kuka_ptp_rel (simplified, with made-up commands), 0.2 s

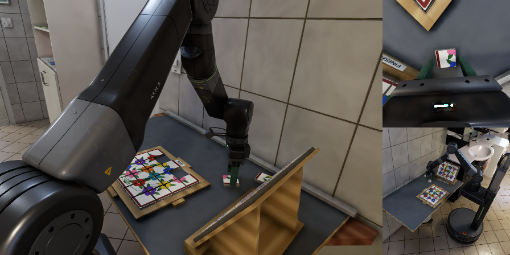R joints -24 59 75 0 46 64, 605 171 41, 0 0 -100, 64 77 0, 65. Torso joints 466. Base. Camera 74 -270 500, 57 72 -40, 79 -61 4

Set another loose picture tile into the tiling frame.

PTP_REL {A1 -0.02, A2 0.71, A3 0.04, A4 -0.02, A5 -0.71, A6 0.31}
